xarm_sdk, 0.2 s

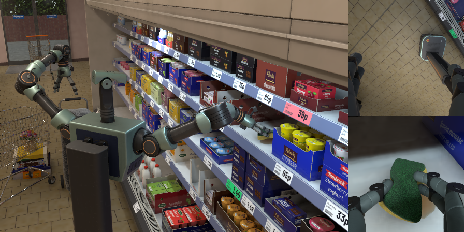R 524 -625 1393, 44 -75 -50, -84 -53 5, 33, tips 0 -28 144, 12 19 146, -12 24 146. L 324 497 1521, 0 0 -100, 0 -100 0, 126, tips 0 75 145, 12 -74 147, -12 -74 147. Camera -1235 -993 2062, 85 43 -32, 45 -89 0
right.set_servo_cartesian([524.4, -624.8, 1393.1, 174.0, -59.6, -52.6])
right.set_gripper_position(223)
right.move_thumb(0.0, -28.3, 144.4)
right.move_index(11.5, 19.5, 145.6)
right.move_middle(-11.5, 24.2, 146.5)
left.set_servo_cartesian([323.9, 497.3, 1520.9, 179.9, 0.1, 0.0])
left.set_gripper_position(850)
left.move_thumb(0.0, 75.2, 145.4)
left.move_index(11.5, -74.1, 146.5)
left.move_middle(-11.5, -74.1, 146.5)

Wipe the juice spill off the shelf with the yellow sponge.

right.set_servo_cartesian([483.9, -640.3, 1381.3, 172.9, -59.5, -59.2])
right.set_gripper_position(120)
right.move_thumb(0.0, -21.6, 143.5)
right.move_index(11.5, 15.5, 144.6)
right.move_middle(-11.5, 16.1, 144.4)
left.set_servo_cartesian([323.1, 496.8, 1521.2, 180.0, 0.1, 0.0])
